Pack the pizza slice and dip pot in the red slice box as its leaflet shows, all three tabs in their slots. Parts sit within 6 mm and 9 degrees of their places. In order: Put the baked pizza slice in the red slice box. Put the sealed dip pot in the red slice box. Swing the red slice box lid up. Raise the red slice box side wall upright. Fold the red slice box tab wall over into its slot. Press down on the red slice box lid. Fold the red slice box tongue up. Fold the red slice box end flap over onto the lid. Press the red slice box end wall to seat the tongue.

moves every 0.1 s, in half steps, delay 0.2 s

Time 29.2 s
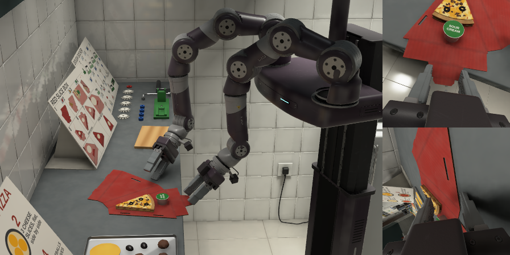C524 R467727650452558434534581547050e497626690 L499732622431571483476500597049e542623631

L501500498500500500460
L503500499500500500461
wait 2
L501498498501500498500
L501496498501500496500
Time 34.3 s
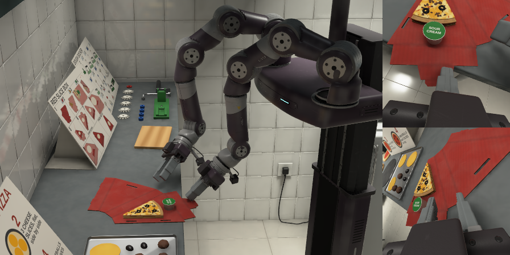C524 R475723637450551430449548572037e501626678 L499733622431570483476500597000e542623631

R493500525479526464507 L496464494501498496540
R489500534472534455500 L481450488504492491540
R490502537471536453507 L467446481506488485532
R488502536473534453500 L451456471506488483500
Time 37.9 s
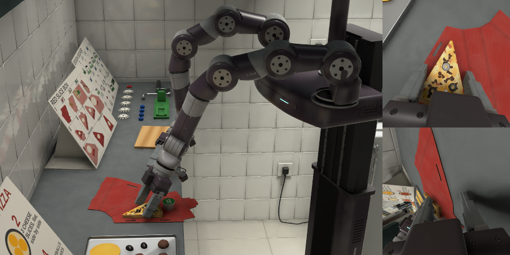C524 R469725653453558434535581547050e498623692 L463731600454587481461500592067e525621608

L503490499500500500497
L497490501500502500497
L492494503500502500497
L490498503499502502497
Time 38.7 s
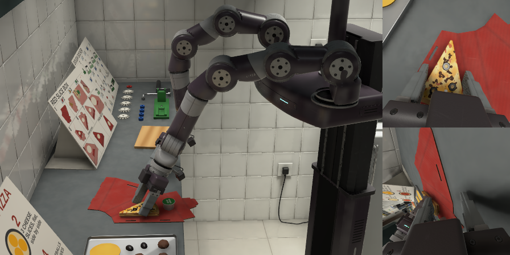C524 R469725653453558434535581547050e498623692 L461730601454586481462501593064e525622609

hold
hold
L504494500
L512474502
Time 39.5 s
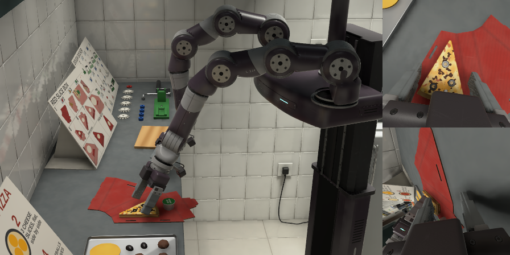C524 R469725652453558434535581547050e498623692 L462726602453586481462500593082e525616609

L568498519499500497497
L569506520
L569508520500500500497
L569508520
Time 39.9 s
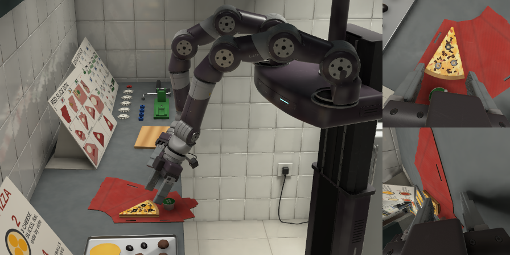C524 R469725653453558434535581547050e498623692 L473721606453586481463500593076e528608612

L564506518500500500497
L539504510
L515502501501498498497
hold
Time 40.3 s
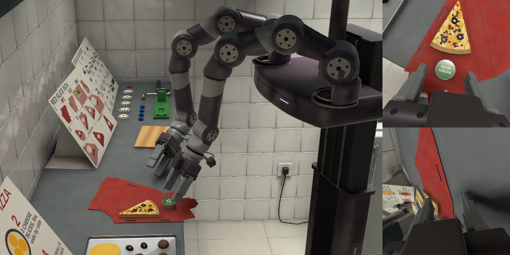C524 R469725653453558434535581547050e498623692 L487723611453586481463500593070e532606618

L503498499500500500497
hold
L503498499500500500497
L503498499
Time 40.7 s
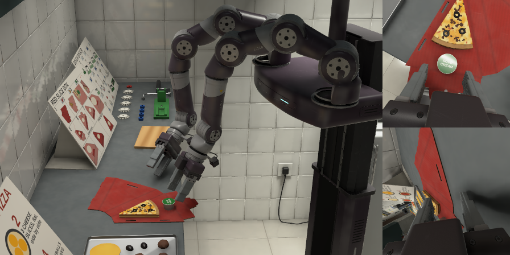C524 R469725653453558434535581547050e498623692 L488723611454587481462500592065e532606618

L499502497500500500494
L484520492
L469538486500502500495
L471534487
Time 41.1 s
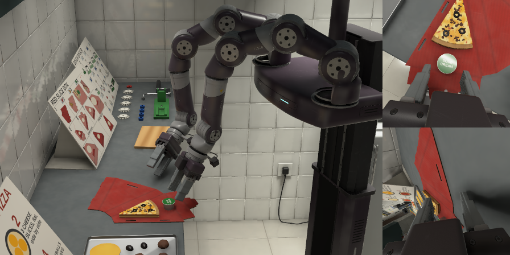C524 R469725653453558434535581547050e498623692 L488723611454587481462500593055e532606618

L486522492
L497508497
L501500498
L503498499
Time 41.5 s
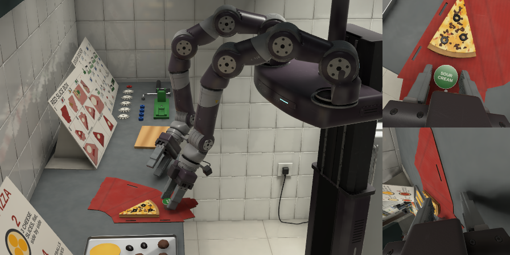C524 R469725652453558434535581547050e498623692 L482731609454587481463501593050e530614616

L503498499500500500494
hold
hold
L503500499499500502494
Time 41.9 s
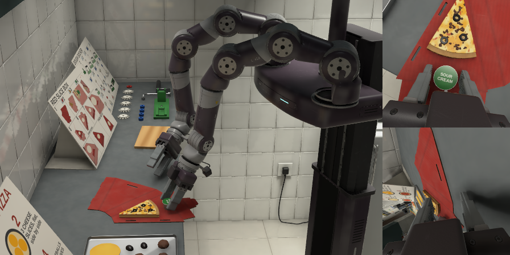C524 R469725653453558434535581547050e498623692 L482731609454587481463500593049e530615616

hold
L504498500500500500494
hold
hold
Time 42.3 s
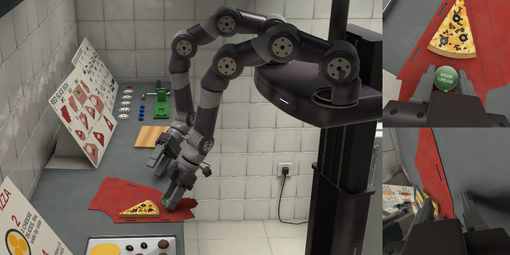C524 R469725653453558434535581547050e498623692 L482731609453586481463501593040e530615616

L501498498
L501494498
L498492499
L494492500
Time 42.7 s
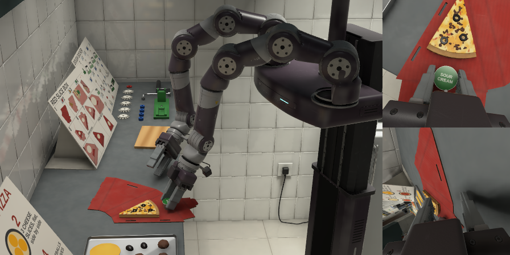C524 R469725653453558434535581547050e498623692 L482731609454587481463501593040e530615616

L490494498
L492498499
L494502500
L498504499
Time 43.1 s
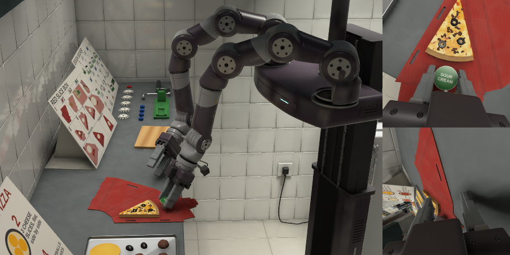C524 R469725653453558434535581547050e498623692 L480730609454587481463501593040e530614616

L501502498502500501510
L503500499
hold
hold
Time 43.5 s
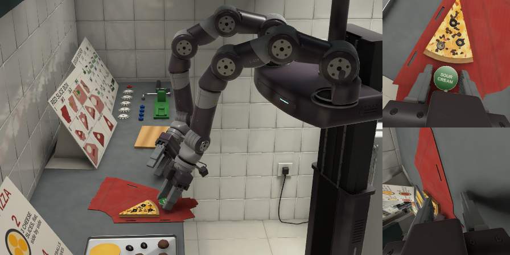C524 R469725653453558434535581547050e498623692 L479731609454587481463500593050e529615615

L504494500
L512474502
L521454506499500502500
L534450511497500507500
L546458515493500512500
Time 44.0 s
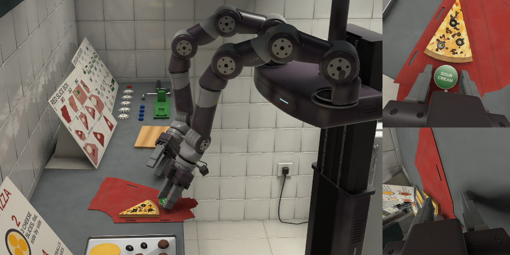C524 R469725653453558434535581547050e498623692 L480729609454587481463500593050e530613616

L553476518490498520500
L557494519489498528500
L559508520488500532500
L561516521486500531503
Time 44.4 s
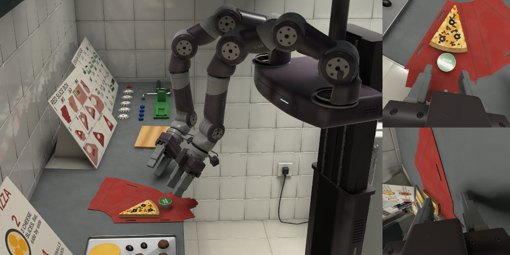C524 R469725653453558434535581547050e498623692 L488720613446581478462500593050e534606622

L561522521486500531500
L557524519489500530500
L538514512493502519500
L516504504497502507500
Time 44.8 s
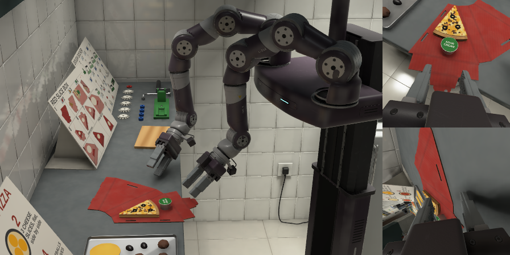C524 R469725653453558434535581547050e498623692 L500723618429565471462500593053e543617635

L503500499499500502500
L501500496
hold
hold
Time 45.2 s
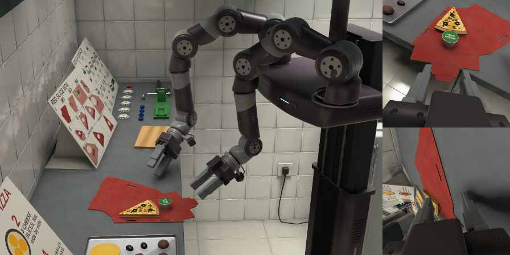C524 R469725653453558434535581547050e498623692 L505725620424557469463500593053e548624639

hold
hold
hold
hold
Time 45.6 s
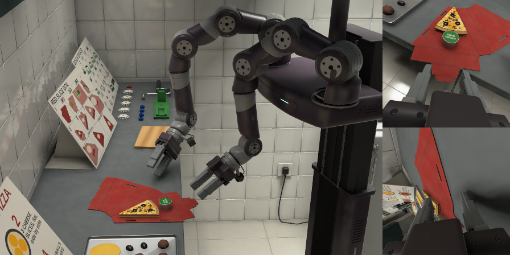C524 R469725653453558434535581547050e498623692 L505726619424557469462500593053e548624639

Le493500506
L503500499500500500497
L498520499
L494540500
L495542496
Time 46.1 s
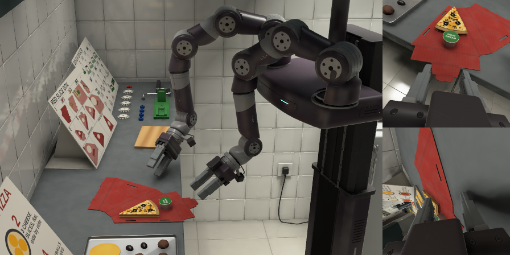C524 R469725653453558434535581547050e497623692 L505726619424557469463500593053e547624640

L495528496502500501500
L497514497
hold
Le490502509
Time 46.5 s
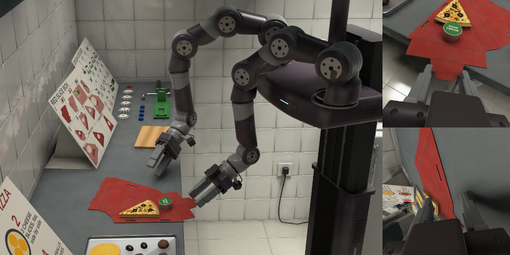C524 R469725653453558434535581547050e497623692 L503734619424557469462500593050e547632638

L503498499500500500460
L502498501500500500460
L502498501500500500460
L503498499500500500490
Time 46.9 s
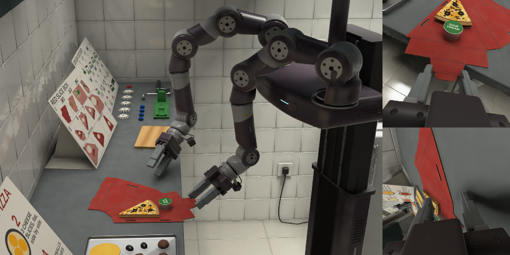C524 R469725653453558434535581547050e497623692 L503734619424557469462500593050e546632638

L501498498500500500490
L501496498500500500490
L502494501
L502492501501502498500
L500490500502504494500
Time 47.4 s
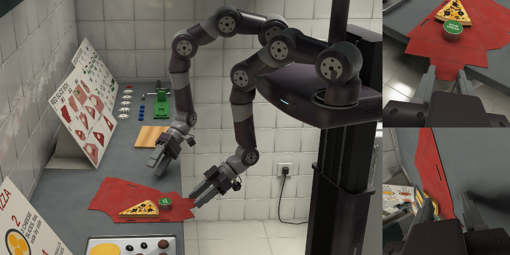C524 R469725653453558434535581547050e497623692 L503734619424558469462500593039e546632638

L499490502502504494500
L499490502502504494500
Re502500501 L499488504501508496500e484482496
L498488506501508496500
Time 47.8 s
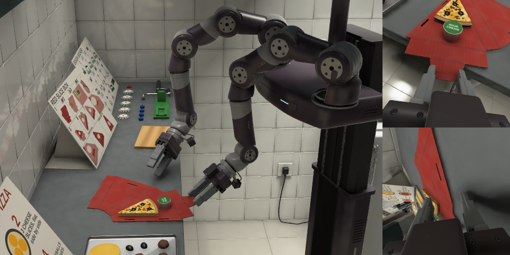C524 R469725653453558434535581547050e497623692 L502733619425560471464500593039e545629638

L496490505501508496500
L495490507501508496500
L498492506501508496500
L499492504501508496500
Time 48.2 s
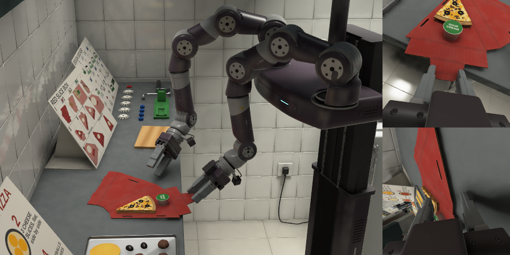C524 R469725653453558434535581547050e498623692 L501731621426563477470500595039e542625636

L499494502
R501498496 L500496500501502498500
R494510487 L499496502
R487522478 L502496501500502500500
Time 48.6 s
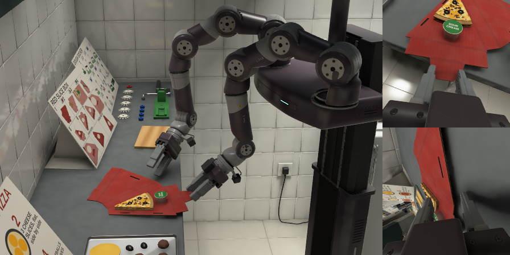C524 R469725653453558434535581547050e498623692 L501729622427565481475500597039e541623635

R492516482
R498504493
hold
hold
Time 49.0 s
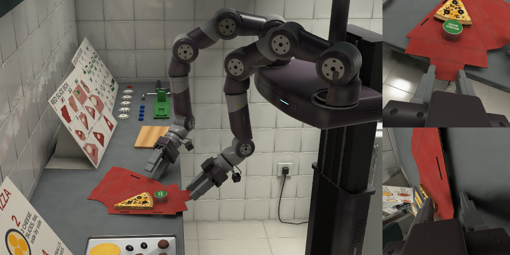C524 R467727650453558434535581547049e498626689 L500729622427566482476500597039e541622635

hold
hold
L499498497
hold
hold
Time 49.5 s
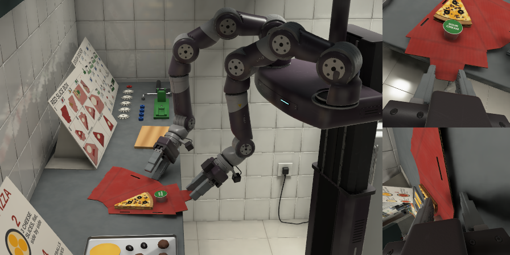C524 R467728650453559434535581547049e498626689 L500729622427566482476500597039e541622635

hold
R490504486
R483504477
R477504470
R479504471497498501500
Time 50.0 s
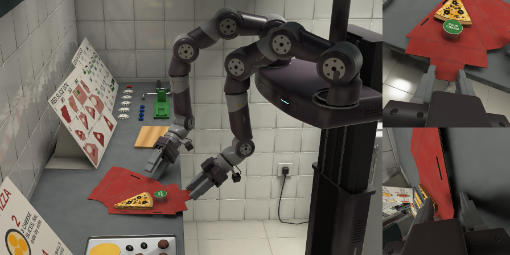C524 R467727650453559434535581547049e498626689 L500729622427566482476500597039e540622634

R486504480 L499502497
R492502486500496504500 L499506497499500504500
R495502490513482522500 L499510497498500506500
R499502491524468537500 L503512499499500508500
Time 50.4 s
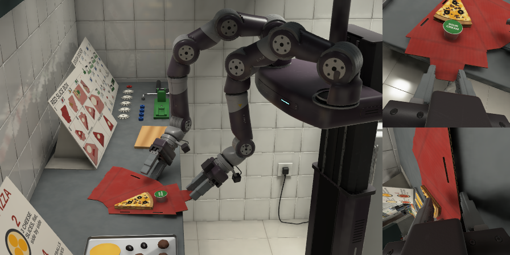C524 R464727646453559434535581548049e497626685 L500729622427565482476500597039e541622634

R498500495521472534500 L504512500499502508500
R495496496514482525500 L503514499497502507500
R494490498512486520500 L500514500495502507500
R500486496511486517500 L501510503496502505500
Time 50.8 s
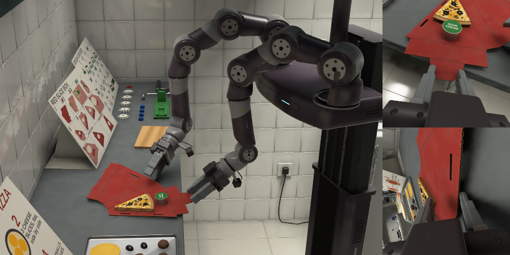C524 R466727644454559434511578561048e498626685 L501731622423561481475499597039e542628635

R508480495512486519500 L506504502499502504500
R512478492512486519500 L507500498499502504500
R512484492508490512500 L507500498
hold
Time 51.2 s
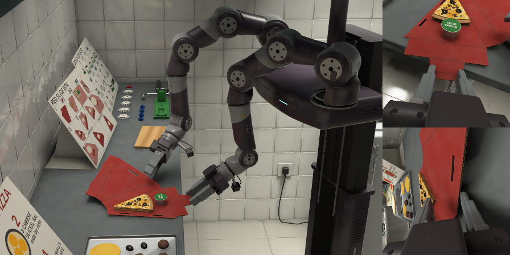C524 R465725644453558434492572569050e498623684 L500734622421557480475499597039e544632636

hold
hold
R499504502496504494500
R499510504492510488500
